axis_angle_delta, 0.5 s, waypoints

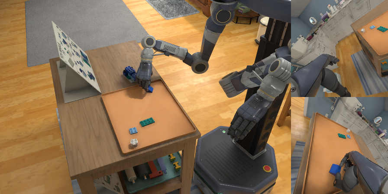R 443 -314 21, 0 0 -100, 72 70 0, 10, tips 18 29 107, 18 64 108, 6 44 71, -9 40 63, -21 39 57. L 382 238 180, 0 0 -100, -100 0 0, 96, tips 15 12 123, 21 -106 124, 4 -106 125, -13 -107 122, -28 -104 102. Camera 1009 638 920, -38 -65 -65, -84 53 -5

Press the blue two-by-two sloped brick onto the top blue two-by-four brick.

right position: 0.0 0.0 1.5; gripper: 0.0; thumb: 0.1 0.6 -0.2; index: 0.1 -0.7 -0.3; middle: 0.0 0.0 -0.6; ring: -0.1 0.0 -0.5; little: 0.0 0.1 -0.4
left position: 0.0 0.0 0.0; rotation: 0.86 0.28 0.42 0.2; thumb: 0.0 0.0 0.0
